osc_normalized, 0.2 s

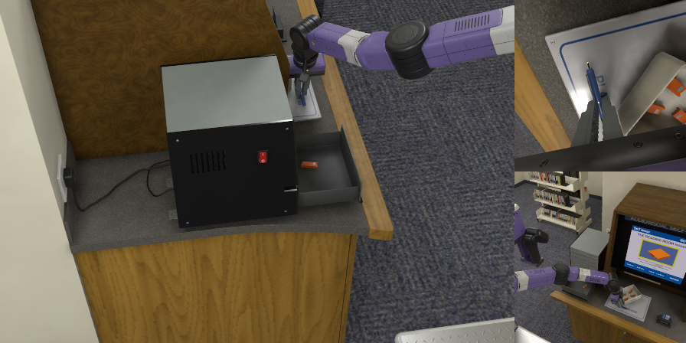R 776 506 903, 28 0 -96, 0 100 0, 9. Camera -905 855 2323, 69 -9 -72, -14 -99 -1

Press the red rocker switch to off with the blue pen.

[-0.004, 0.001, 0.032, 0.000, 0.000, 0.000, 1.00]
